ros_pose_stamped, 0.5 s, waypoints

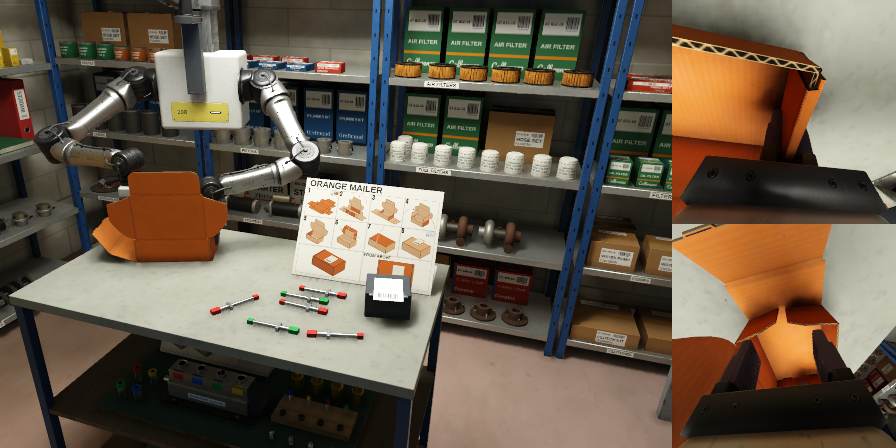R 463 -129 135, 0 0 -100, -100 -5 0, 65. L 439 110 40, 0 0 -100, -9 100 0, 9. Base. Camera 1986 533 759, -92 -1 -39, -2 100 2
right_pose: {position: {x: 0.4635, y: -0.1293, z: 0.1346}, orientation: {x: 0.725, y: -0.689, z: 0.000, w: 0.002}}
right_gripper: {position: 0.0650}
left_pose: {position: {x: 0.4393, y: 0.1099, z: 0.0405}, orientation: {x: 0.047, y: -0.999, z: 0.000, w: 0.001}}
left_gripper: {position: 0.0087}
base: {forward: 0.0000, left: 0.0000, turn_left: 0.000}

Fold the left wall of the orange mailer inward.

right_pose: {position: {x: 0.4673, y: -0.2492, z: 0.1541}, orientation: {x: 0.476, y: -0.880, z: 0.008, w: 0.003}}
left_pose: {position: {x: 0.4384, y: 0.1083, z: 0.0394}, orientation: {x: 0.046, y: -0.999, z: 0.000, w: 0.002}}
left_gripper: {position: 0.0000}
base: {forward: 0.0000, left: 0.0001, turn_left: 0.000}
